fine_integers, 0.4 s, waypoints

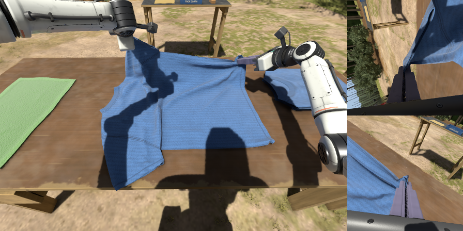R 784 -312 905, 78 37 -50, 51 -85 16, 3. L 779 198 1014, 84 28 -47, -47 -9 -88, 3. Base. Head 0 49. Camera 148 0 1246, 66 0 -75, 0 -100 0
78377,-31218,90490,-24812,-8098,-15005,273,77859,19752,101448,-16955,13076,-7151,266,0,0,0,-2,8499

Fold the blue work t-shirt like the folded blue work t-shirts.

82092,-31233,88978,-25240,-5208,-15613,0,83639,20286,99934,-16487,12672,-9052,0,-2,0,3,-2,8501
